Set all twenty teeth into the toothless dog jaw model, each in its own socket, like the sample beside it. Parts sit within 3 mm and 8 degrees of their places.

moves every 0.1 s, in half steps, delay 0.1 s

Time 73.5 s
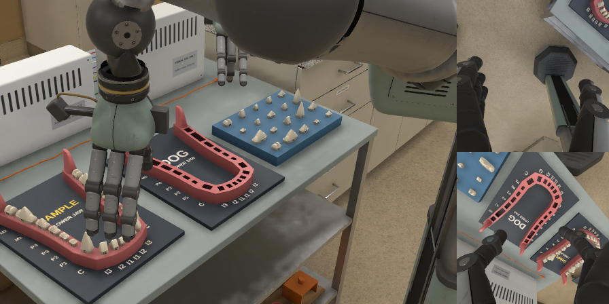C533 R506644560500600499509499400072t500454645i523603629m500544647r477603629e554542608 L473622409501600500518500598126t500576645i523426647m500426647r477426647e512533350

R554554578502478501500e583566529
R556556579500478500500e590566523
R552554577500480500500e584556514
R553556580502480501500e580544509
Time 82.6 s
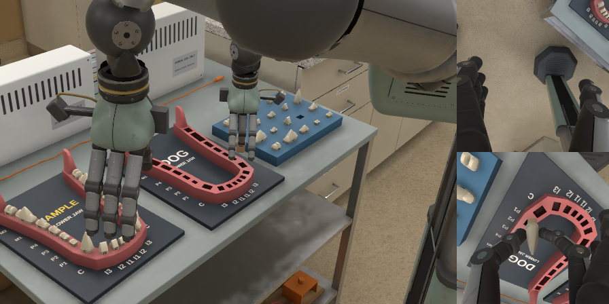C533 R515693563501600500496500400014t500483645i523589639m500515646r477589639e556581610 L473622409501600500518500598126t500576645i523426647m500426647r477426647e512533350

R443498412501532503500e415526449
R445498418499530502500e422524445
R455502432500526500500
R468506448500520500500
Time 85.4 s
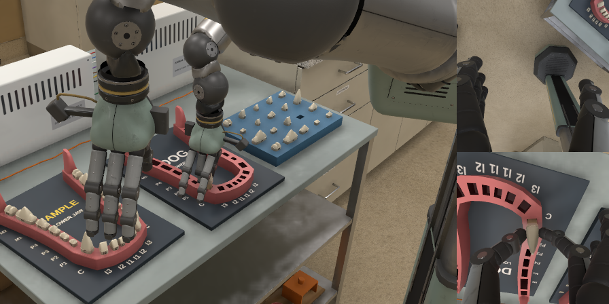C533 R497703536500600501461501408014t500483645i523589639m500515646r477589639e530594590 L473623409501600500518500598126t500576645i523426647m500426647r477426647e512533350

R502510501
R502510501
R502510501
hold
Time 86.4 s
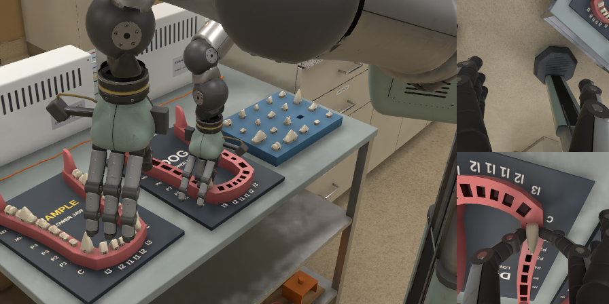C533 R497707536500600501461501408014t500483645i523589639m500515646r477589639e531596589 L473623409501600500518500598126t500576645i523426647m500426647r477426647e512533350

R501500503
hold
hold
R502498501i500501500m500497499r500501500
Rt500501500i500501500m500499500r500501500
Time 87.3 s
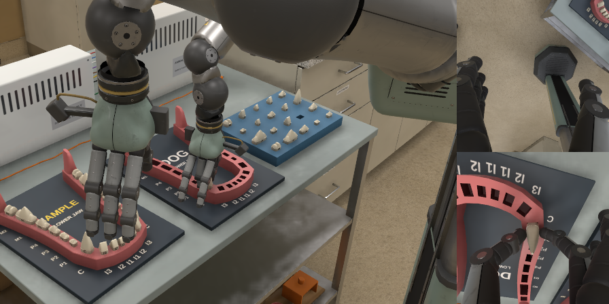C533 R497707537500600501461501408017t500482645i523589639m500516646r477589639e531596590 L473623409501600500518500598126t500576645i523426647m500426647r477426647e512533350

R502486501t500497500m500502500
R503476499i500505497m500502500r500505497
R503458499t500498500i500508495m500502500r500508495e496476509
R503444503500502500500i500509494m500502500r500509494e499468515
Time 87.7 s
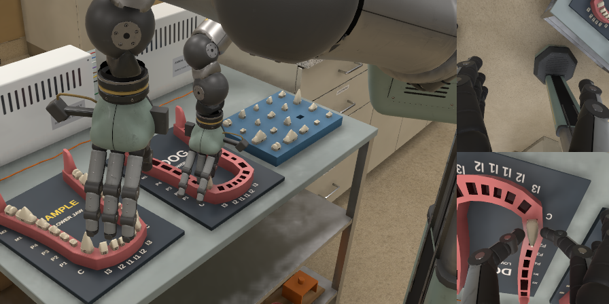C533 R497703537500600501461501408021t500480645i523592637m500518646r477592637e531594590 L473623409501600500518500598126t500576645i523426647m500426647r477426647e512533350

R510448514500506500500t500499500i500508494r500508494e509470521
R518460526500512500500e521478525
R527476547500520500500i500504497r500504497e538482536
R536490563500528500500e552482543
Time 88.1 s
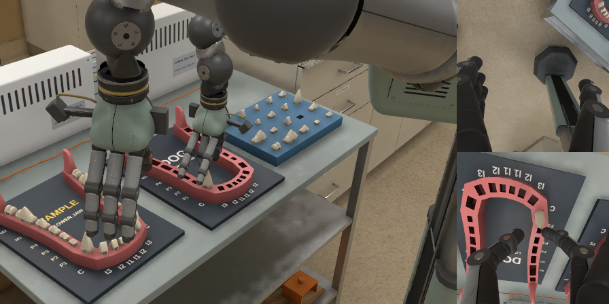C533 R499693541499600501455500411024t500479645i523601631m500520646r477601631e533588595 L473623408501600500518500598126t500576645i523426647m500426647r477426647e512533350

R543498574500534500500
R544500576500536500500
R547500580500536500500
R546498577500534500500
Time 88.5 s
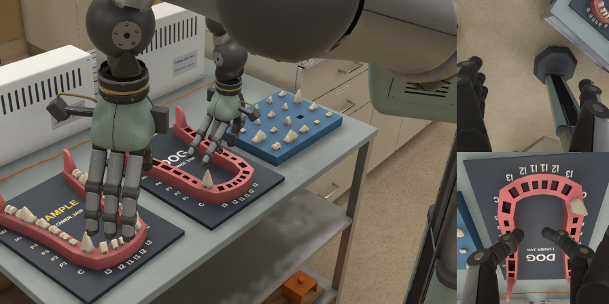C533 R508692557500600501434500425024t500479645i523601630m500520646r477601630e547585605 L473623409501600500518500598126t500576645i523426647m500426647r477426647e512533350

R546498577500536500500
R545500579500536500500
R547500580500536500500
R546498577500536500500
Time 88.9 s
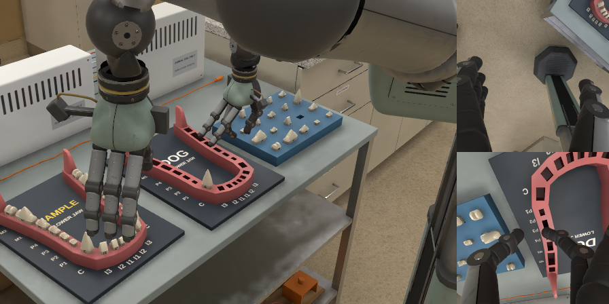C533 R517692574500600501416500445024t500478645i523601630m500520646r477601630e564581612 L473623409501600500518500598126t500576645i523426647m500426647r477426647e512533350

R544498576500536500500i500502498
R546500577500536500500
R546498577500536500500
R545498579500536500500
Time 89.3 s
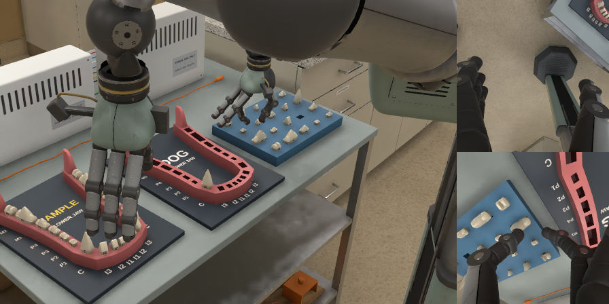C533 R525692589500600500406500466024t500478645i523601630m500520646r477601630e579576615 L473623409501600500518500598126t500576645i523426647m500426647r477426647e512533350

R544498576500534500500
R544498576500536500500
R546498577500536500500
R544498576502536501500
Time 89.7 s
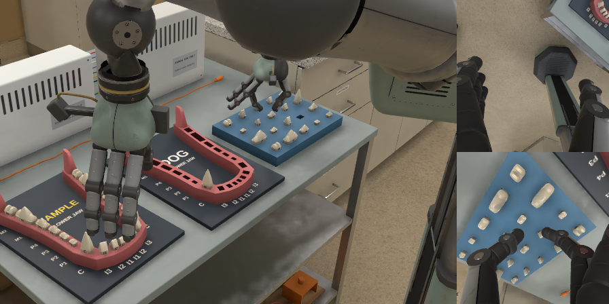C533 R536692609501600500400501497024t500478645i523601631m500520646r477601630e590571616 L473623409501600500518500598126t500576645i523426647m500426647r477426647e512533350

R546498577502536501500
R546498577500536500500
R546498577500536500500
R544498576502536501500
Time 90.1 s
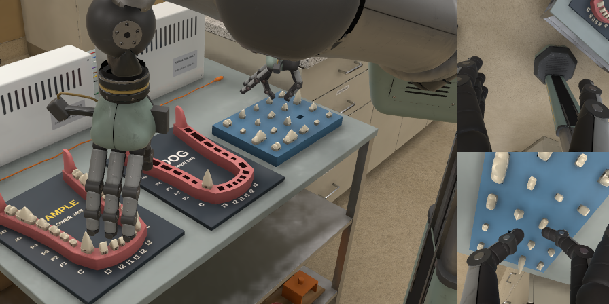C533 R545692626500600500403500524024t500478645i523601631m500520646r477601630e596567616 L473622409501600500518500598126t500576645i523426647m500426647r477426647e512533350

R545498574502536501500
R544498576500536500500
R544500576500534500500
R544502572500532500500
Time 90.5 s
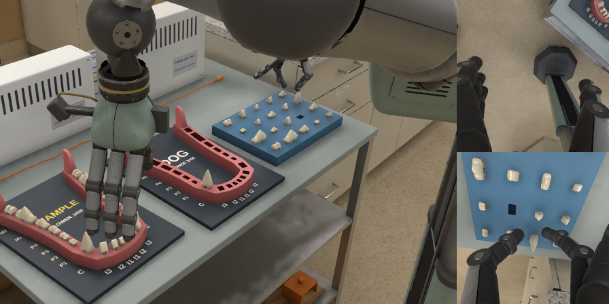C533 R554692643500600500413500549024t500478645i523601631m500520646r477601630e599566615 L473622409501600500518500598126t500576645i523426647m500426647r477426647e512533350

R536508558502528501500
R527516542502522501500
R517516523502512501500
R507512509
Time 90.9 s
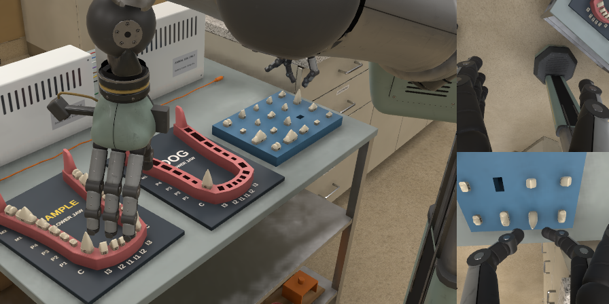C533 R561695655500600500424500565024t500478645i523601631m500520646r477601630e597568616 L473622409501600500518500598126t500576645i523426647m500426647r477426647e512533350

hold
R501500496500500500500
hold
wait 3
R501496496
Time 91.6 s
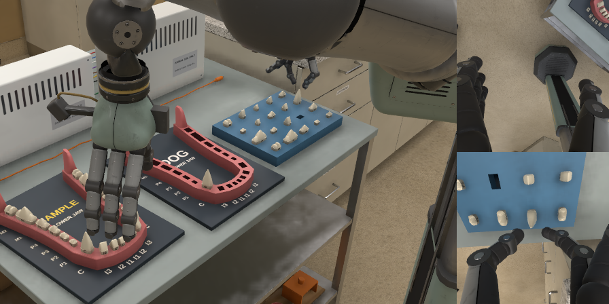C533 R562697656500600500424500565024t500478645i523601631m500520646r477601630e596569616 L473622409501600500518500598126t500576645i523426647m500426647r477426647e512533350

hold
hold
hold
R501512498500502500500
R499528497
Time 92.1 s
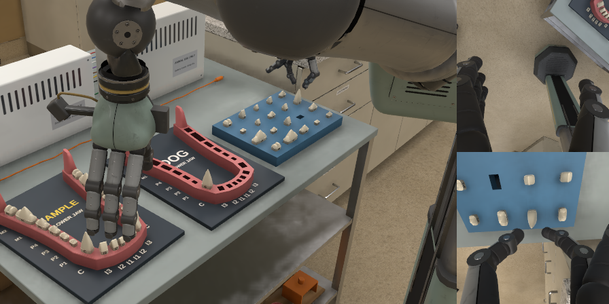C533 R562697656500600500424500566024t500478645i523601631m500520646r477601630e596569616 L473622409501600500518500598126t500576645i523426647m500426647r477426647e512533350

R500544496
R501550498r500502498
R501542498
R503528499t500502500i500502498m500499500r500501499
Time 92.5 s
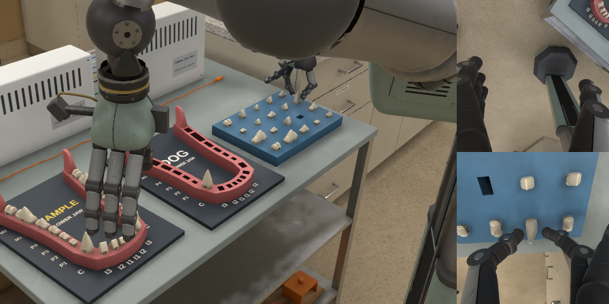C533 R561706655500600499425500566024t500478645i523601631m500520646r477601630e590575616 L473622409501600500518500598126t500576645i523426647m500426647r477426647e512533350

R503518499t500505500m500496500
R501510496
R501504498t500505500i500502498m500496500r500502498
Rt500499500m500496500
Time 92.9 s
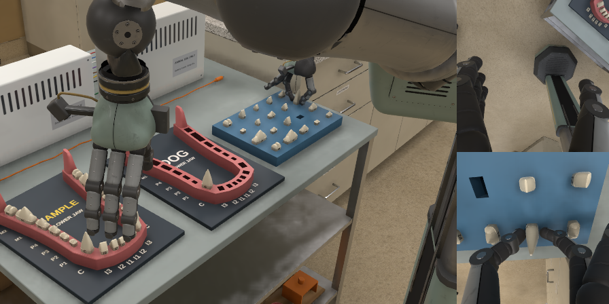C533 R561711655500600499425500566017t500482645i523601631m500517646r477601631e588578615 L473622409501600500518500598126t500576645i523426647m500426647r477426647e512533350

Rm500496500
Rt500503499i500502498m500496499r500502498
Rt500507498i500499501m500493497r500499501
Ri500496504m500494498r500496504
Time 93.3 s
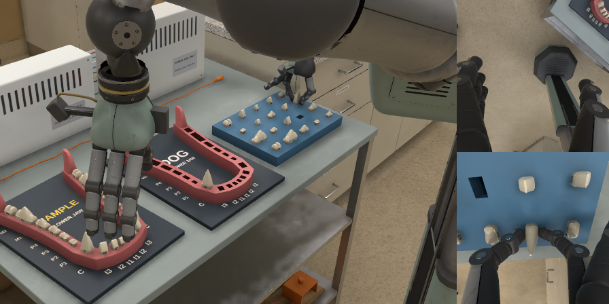C533 R561711655500600500425500566015t500482645i523600632m500514646r477600632e587579615 L473623409501600500518500598126t500576645i523426647m500426647r477426647e512533350

Ri500494505m500494498r500494505
Ri500494504r500494504
Ri500495504r500495504
Ri500496503r500496503
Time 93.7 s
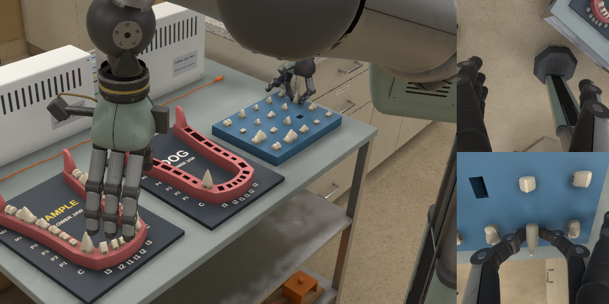C533 R561711655500600500425500566014t500483644i523594636m500514646r477594636e587579615 L473623409501600500518500598126t500576645i523426647m500426647r477426647e512533350

Ri500495503r500495503
Ri500499501r500499501
hold
Rt500504499i500499500m500495498r500499500
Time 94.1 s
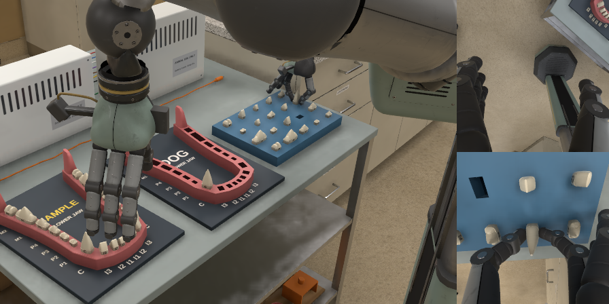C533 R561711655500600500425500566014t500483644i523590639m500514646r477590639e587579615 L473623409501600500518500598126t500576645i523426647m500426647r477426647e512533350

R501498498i500501499r500501499
R501496498i500501499r500501499
R501492498i500499500m500495498r500499501
R503486499t500503499r500498501
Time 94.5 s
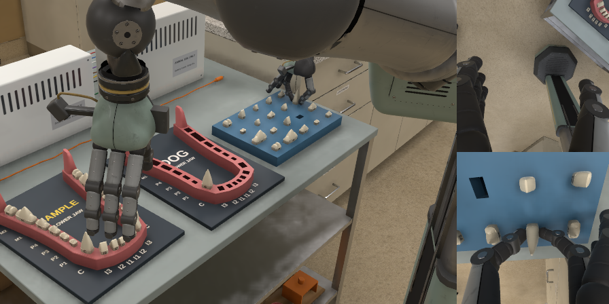C533 R561711655500600500425500566014t500483645i523590639m500515646r477590639e588579615 L473623409501600500518500598126t500576645i523426647m500426647r477426647e512533350

R503480499i500498501r500499500
R501476498r500501499
R500472496i500501500m500496498r500500499
R498458493m500496499
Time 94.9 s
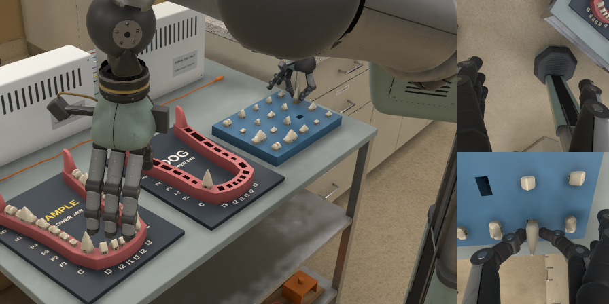C533 R561707655500600500425500566014t500483645i523588640m500515646r477589639e590576615 L473622409501600500518500598126t500576645i523426647m500426647r477426647e512533350

R495444485500496500500
R487442467500486500500i500500499r500501500
R478452445500478500500i500501499
R467470423500472500500
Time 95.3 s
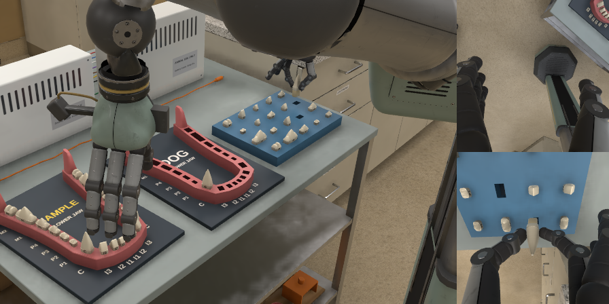C533 R559697652500600500422500562015t500483645i523589640m500515646r477589639e596569616 L473622409501600500518500598126t500576645i523426647m500426647r477426647e512533350

R459488410500466500500
R457496405498464499500
R457498405498464499500
R457500405500464500500
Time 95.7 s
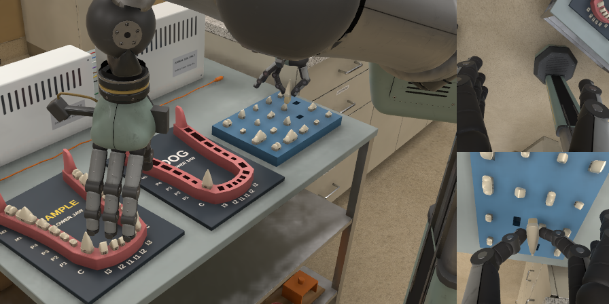C533 R550693631500600500408500539015t500483645i523590638m500515646r477589639e599566615 L473623409501600500518500598126t500576645i523426647m500426647r477426647e512533350

R459500404500464500500
R457498403498464499500
R457498403498464499500
R457498403500464500500
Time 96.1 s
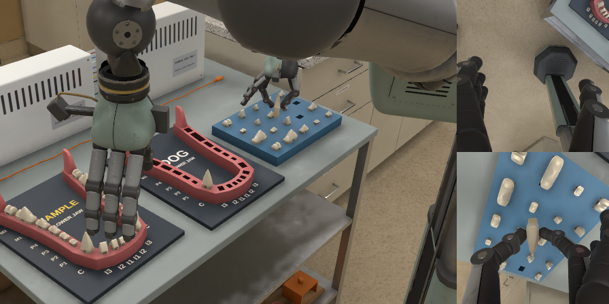C533 R541693611500600500401500512015t500483645i523590638m500515646r477589639e595568616 L473622409501600500518500598126t500576645i523426647m500426647r477426647e512533350

R457498405500464500500
R457498405500462500500e447530499
R458500405500464500500e437532496
R457500405500464500500e430532493
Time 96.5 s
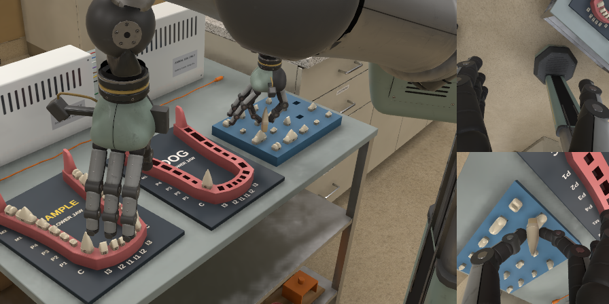C533 R531693590500600500401500484015t500483645i523590638m500515646r477589639e586574616 L473622409501600500518500598126t500576645i523426647m500426647r477426647e512533350

R458500405500464500500
R459500410500464500500
R462504413500468500500
R468514431500474500500
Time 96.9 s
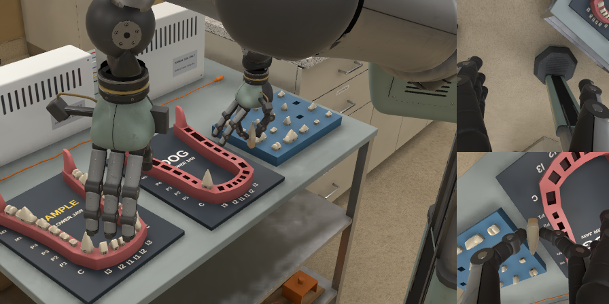C533 R522694570500600500409501459015t500483645i523590638m500515646r477589639e570582613 L473623409501600500518500598126t500576645i523426647m500426647r477426647e512533350

R480522452500482500500
R492522476498490499500
R499516491
R503508499499500502500
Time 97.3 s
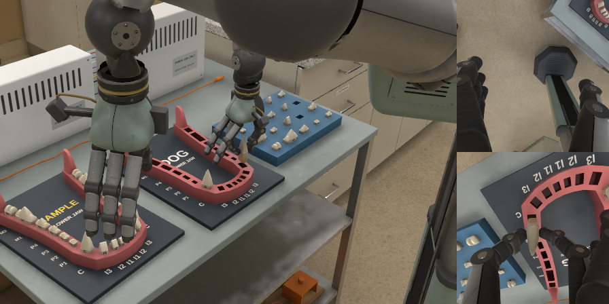C533 R518698561501600500414501448015t500483645i523590638m500515646r477589639e560588609 L473623409501600500518500598126t500576645i523426647m500426647r477426647e512533350

hold
hold
hold
hold
hold
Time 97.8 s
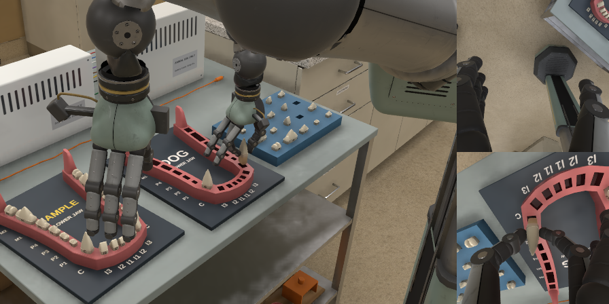C533 R518699561500600500414500448015t500483645i523590638m500515646r477589639e560589609 L473623409501600500518500598126t500576645i523426647m500426647r477426647e512533350

hold
R502500501
hold
R502498501
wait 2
R504502501504500501500
R504506501506498502500
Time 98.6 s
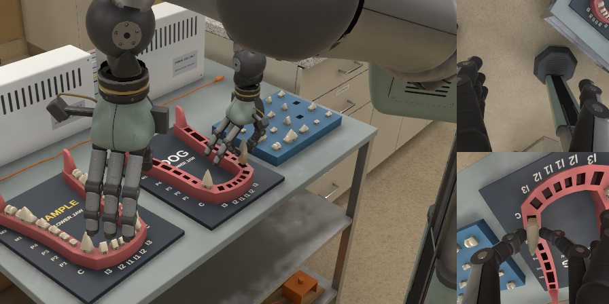C533 R518699561500600500414500449015t500483645i523590638m500515646r477589639e561589609 L473623409501600500518500598126t500576645i523426647m500426647r477426647e512533350

R504508500504498501500
R502508501502500501500
R502508501
R503508499
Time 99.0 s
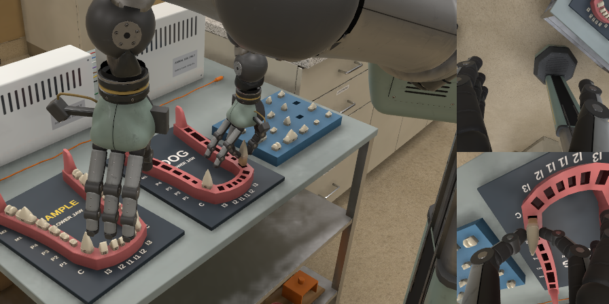C533 R518701562499600503415501448015t500483645i523590638m500515646r477589639e560590608 L473623409501600500518500598126t500576645i523426647m500426647r477426647e512533350

R504508500m500495498r500501500
R503510499e491502496
R503510499
R502508501r500503498
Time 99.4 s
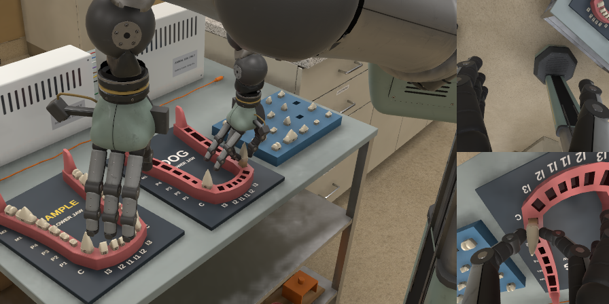C533 R518703561499600503415501448014t500483645i523590638m500515646r477591639e559591608 L473623409501600500518500598126t500576645i523426647m500426647r477426647e512533350

R502510501r500504497
R501510498
R503510499
R503510499
